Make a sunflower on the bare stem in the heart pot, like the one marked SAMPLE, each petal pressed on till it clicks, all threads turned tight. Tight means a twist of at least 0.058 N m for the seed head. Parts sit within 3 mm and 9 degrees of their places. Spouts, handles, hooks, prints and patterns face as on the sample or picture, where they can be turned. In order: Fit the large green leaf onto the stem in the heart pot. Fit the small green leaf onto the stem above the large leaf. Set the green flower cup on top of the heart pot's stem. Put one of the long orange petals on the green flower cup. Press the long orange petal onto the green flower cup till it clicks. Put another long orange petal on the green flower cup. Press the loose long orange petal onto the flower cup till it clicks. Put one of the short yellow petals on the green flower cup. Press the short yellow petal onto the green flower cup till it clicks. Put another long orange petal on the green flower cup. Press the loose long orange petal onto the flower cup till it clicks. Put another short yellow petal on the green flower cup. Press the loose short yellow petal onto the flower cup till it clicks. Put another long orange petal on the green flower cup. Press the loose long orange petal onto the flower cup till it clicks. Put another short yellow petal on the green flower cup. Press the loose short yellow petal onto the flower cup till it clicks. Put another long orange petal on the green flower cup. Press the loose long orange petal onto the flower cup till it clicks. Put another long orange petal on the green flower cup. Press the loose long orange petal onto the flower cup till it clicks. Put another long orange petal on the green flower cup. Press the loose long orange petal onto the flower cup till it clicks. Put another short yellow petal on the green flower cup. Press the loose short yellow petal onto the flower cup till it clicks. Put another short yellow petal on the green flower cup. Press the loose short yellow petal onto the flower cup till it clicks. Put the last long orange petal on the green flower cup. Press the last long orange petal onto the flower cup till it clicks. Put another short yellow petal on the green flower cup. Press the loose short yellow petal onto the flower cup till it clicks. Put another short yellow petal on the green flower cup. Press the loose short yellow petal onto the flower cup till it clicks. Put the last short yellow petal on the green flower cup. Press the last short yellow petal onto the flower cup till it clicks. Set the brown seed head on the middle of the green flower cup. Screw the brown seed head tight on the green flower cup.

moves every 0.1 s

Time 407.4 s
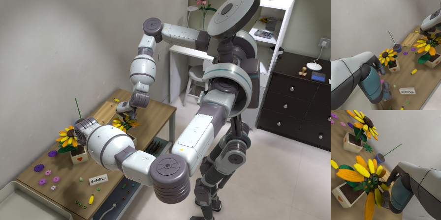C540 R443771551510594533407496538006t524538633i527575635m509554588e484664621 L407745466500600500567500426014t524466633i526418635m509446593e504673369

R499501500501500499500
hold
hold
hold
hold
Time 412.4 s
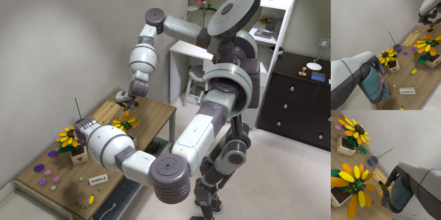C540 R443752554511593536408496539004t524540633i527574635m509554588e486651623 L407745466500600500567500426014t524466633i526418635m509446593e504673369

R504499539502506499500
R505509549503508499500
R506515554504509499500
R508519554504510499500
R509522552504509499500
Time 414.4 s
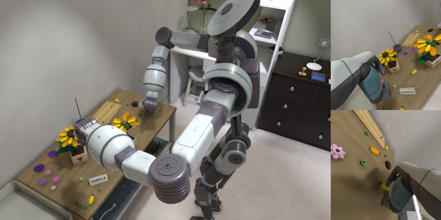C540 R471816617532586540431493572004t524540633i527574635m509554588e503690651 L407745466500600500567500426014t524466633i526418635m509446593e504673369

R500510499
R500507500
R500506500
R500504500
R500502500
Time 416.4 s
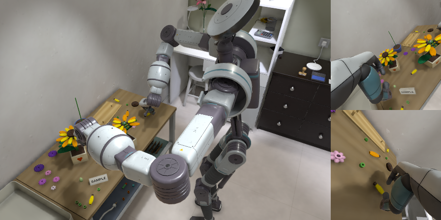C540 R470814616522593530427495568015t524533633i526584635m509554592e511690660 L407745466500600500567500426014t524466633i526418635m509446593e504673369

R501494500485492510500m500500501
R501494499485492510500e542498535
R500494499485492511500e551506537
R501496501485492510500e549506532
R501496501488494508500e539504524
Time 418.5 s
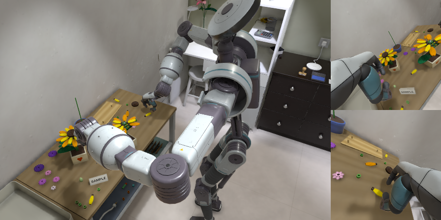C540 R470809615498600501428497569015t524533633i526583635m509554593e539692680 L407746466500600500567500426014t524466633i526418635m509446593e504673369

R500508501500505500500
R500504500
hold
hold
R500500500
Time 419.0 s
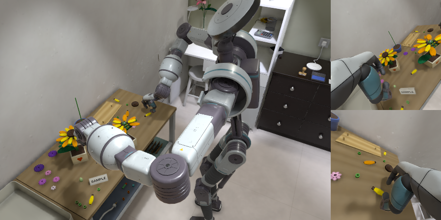C540 R470811616498600502431497573015t524533633i526583635m509554593e538694679 L407745466500600500567500426014t524466633i526418635m509446593e504673369

hold
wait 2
R500504500500501500500t500501500i500499500
R500508500500502500500t500503499i500497499m500500498
R500515499500502500500t500501500i500499500m499500500
R500519499500502500500m500500501
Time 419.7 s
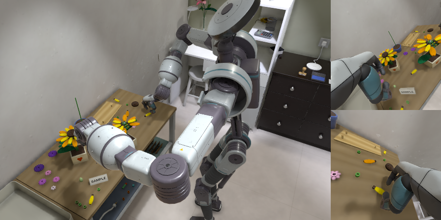C540 R470814616498600502433497574012t524535633i526581635m508554592e537697678 L407745466500600500567500426014t524466633i526418635m509446593e504673369

R500519500500502500500
R500514500i500501500
R500511500
R500509500
hold
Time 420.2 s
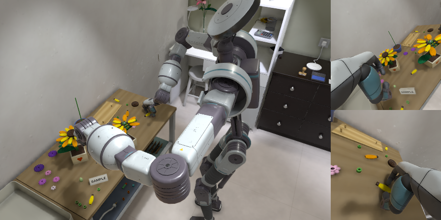C540 R470822616498600502434497575013t524534633i526582635m509554593e535701675 L407745466500600500567500426014t524466633i526418635m509446593e504673369

hold
hold
Rt500503500i500497501
Rt500505500i500496501
hold
Ri500495500
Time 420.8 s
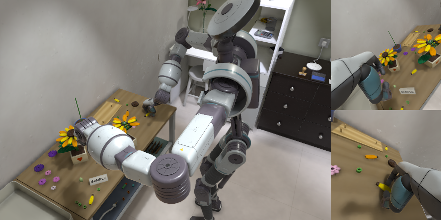C540 R470822616498600502434497575007t524539633i526579635m509554593e535701675 L407746466500600500567500426014t524466633i526418635m509446593e504673369

Ri500495500
Rt500496500i500500501
Rt500497500i500501500m500500498
Rt501499500m500500497
Rt500502500i500499500m500500496
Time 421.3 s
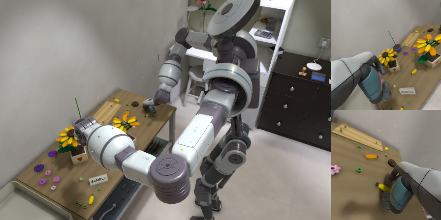C540 R470822616498600502434497575009t524537633i526578635m509554591e535701675 L407746466500600500567500426014t524466633i526418635m509446593e504673369

Ri500498500
Rt500501500m500500498
hold
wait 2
R500500500
R500497500
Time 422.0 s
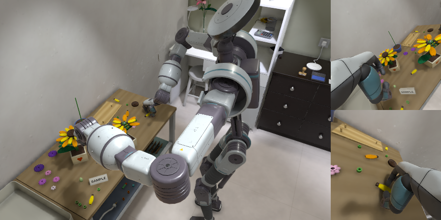C540 R470822615498600502434498575007t524537633i526576635m509554588e535701675 L407746466500600500567500426014t524466633i526418635m509446593e504673369

R500493500t500501500
R500489500m500500499e498492502
R501485500e499489503
R500481500i500499500
R499480500
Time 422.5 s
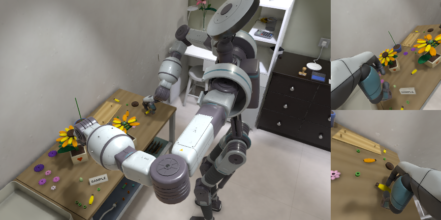C540 R470814615498600502434497575007t524537633i526576635m509554588e536697677 L407745466500600500567500426014t524466633i526418635m509446593e504673369

R500485500
R501492500t500502500
hold
Ri500498500
hold
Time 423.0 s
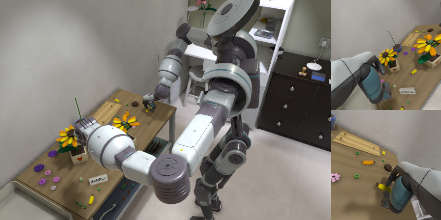C540 R470811615498600502434497575006t524538634i526576635m509554588e537695678 L407745466500600500567500426014t524466633i526418635m509446593e504673369

hold
R499495498
R498489495501499500500
R495481488501497500500
R493474481500495499500
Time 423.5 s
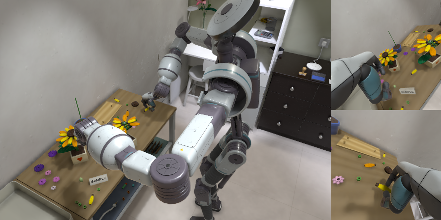C540 R469805612498600502432497573006t524538634i526575636m509554588e536693678 L407745466500600500567500426014t524466633i526418635m509446593e504673369

R490467472500493499500
R488462467501492499500
R487460464501492499500e476479487
R486460463501492499500e474477485
R485461462501492499500e474478484
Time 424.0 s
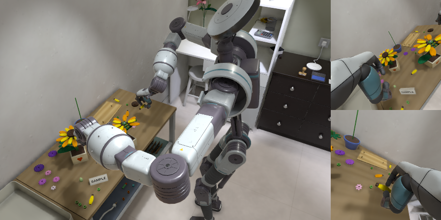C540 R462784594499600503422497563006t524538634i526575636m509554588e525683673 L407745466500600500567500426014t524466633i526418635m509446593e504673369

R487463461500491499500e475481483
R486463461500491500500e475480481
R485464460501492500500
R484465458501492499500
R484468457500492499500
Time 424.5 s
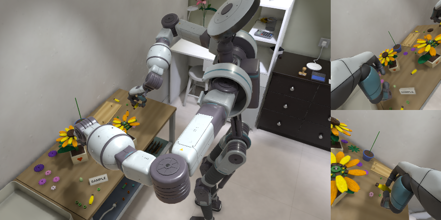C540 R455765572499600505413497550006t524538634i526575636m509554588e511673661 L407745466500600500567500426014t524466633i526418635m509446593e504673369

R483470456500492500500
R483475455500492500500
R485485458500492500500
R487497463501493499500
R490512474500495500500
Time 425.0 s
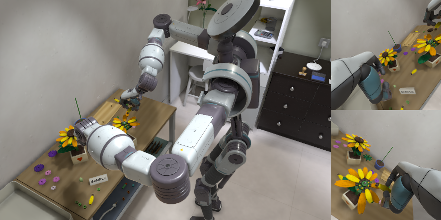C540 R447757551499600506407497538006t524538634i526575636m509554588e498667646 L407746466500600500567500426014t524466633i526418635m509446593e504673369

R494522484500496500500
R498522494500497500500
R499515499
R500509501499499501500
R500505501
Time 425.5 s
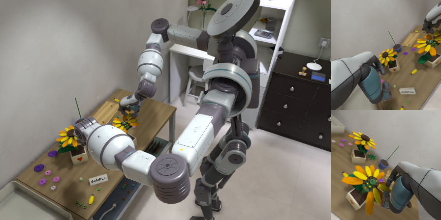C540 R445766548499600506406497534006t524538634i526575636m509554588e495673642 L407745466500600500567500426014t524466633i526418635m509446593e504673369

R499502501
R499502501
R499502501
hold
hold
R500500500
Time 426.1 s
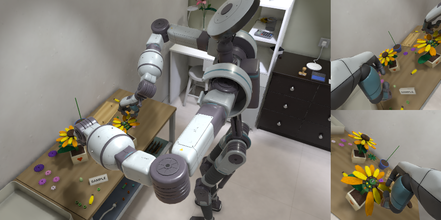C540 R445767549499600505406497534006t524538634i526575636m509554588e495674643 L407745466500600500567500426014t524466633i526418635m509446593e504673369

hold
hold
R498501498500501500500
R497502496
R497504495
R497505496
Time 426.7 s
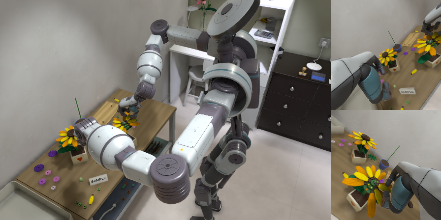C540 R444768547499600505406497535006t524538634i526575636m509554588e494674641 L407745466500600500567500426014t524466633i526418635m509446593e504673369

R498505498
R500504499
hold
hold
hold
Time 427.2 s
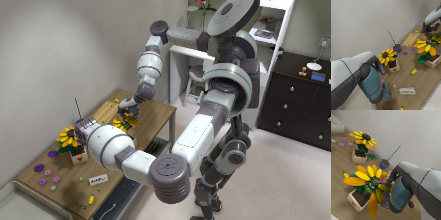C540 R444769547499600505406497535006t524538634i526575636m509554588e493676640 L407745466500600500567500426014t524466633i526418635m509446593e504673369

R499499503
R498499506
R498499507
R499501507
R500502504
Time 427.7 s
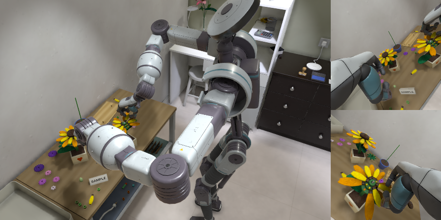C540 R443769550499600505406497535006t524538634i526575636m509554588e495675642 L407745466500600500567500426014t524466633i526418635m509446593e504673369

R500503501
R500502500
hold
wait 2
R499500500
R498501500
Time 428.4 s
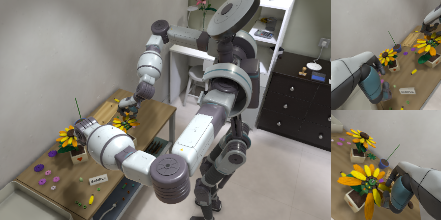C540 R443770550499600505406497535006t524538634i526575636m509554588e495675642 L407745466500600500567500426014t524466633i526418635m509446593e504673369

R498501500
R499501500
R500501500
hold
R500501500
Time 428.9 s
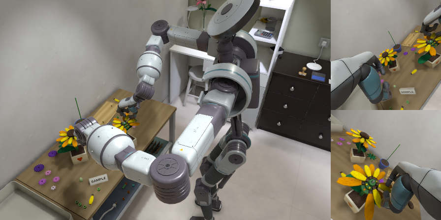C540 R442770550499600505406497535006t524538634i526575636m509554588e495676642 L407745466500600500567500426014t524466633i526418635m509446593e504673369

hold
hold
hold
R500500501
Re499497499
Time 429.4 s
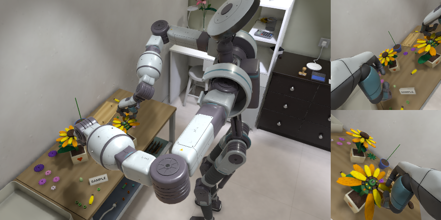C540 R442770550499600505406497535006t524538634i526575636m509554588e495676642 L407745466500600500567500426014t524466633i526418635m509446593e504673369

R500501500
hold
hold
hold
R500501500
hold
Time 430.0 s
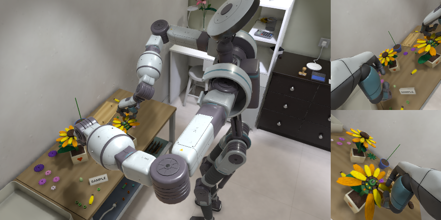C540 R442771550499600505406497535006t524538634i526575636m509554588e495675642 L407745466500600500567500426014t524466633i526418635m509446593e504673369

R500501500
R500501500
hold
hold
hold
